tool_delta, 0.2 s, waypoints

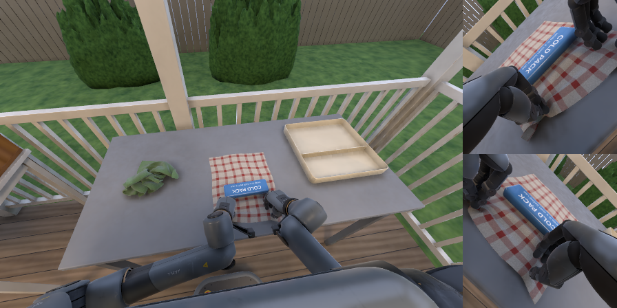R 154 647 257, 0 100 -1, -34 1 94, 16, tips 17 31 123, 25 63 125, 6 63 125, -14 64 121. L -5 658 241, 2 100 0, -7 0 -100, 0, tips 12 -48 121, 23 -43 122, 6 -53 126, -13 -48 121. Base. Head -8 50. Camera 1477, 0 77 64, 100 0 0

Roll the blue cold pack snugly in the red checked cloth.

R500498497500500500515t500491500i501509500m500509500r499509500 L499500502500500500500t510467479i499518489m500516491r499500500 B500500500
